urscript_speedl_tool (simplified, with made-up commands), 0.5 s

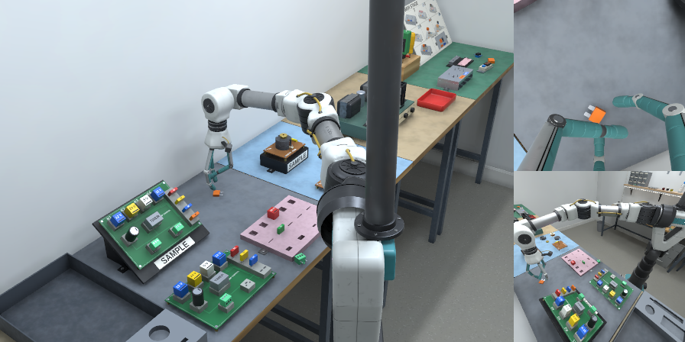R -145 1053 1673, -3 100 -1, -100 -3 5, 48, tips 0 34 175, 25 14 200, -25 14 200. Base. Camera 1118, -1 52 86, 100 2 0

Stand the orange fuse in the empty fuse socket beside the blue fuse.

speedl(in_tool([-0.019, 0.002, 0.022, 0.02, 0.00, 0.01]), a=5)
rq_move(185)
set_thumb([0.000, 0.000, 0.000])
set_index([0.000, 0.000, 0.000])
set_middle([0.000, 0.000, 0.000])
set_base([0.000, 0.000, 0.000])
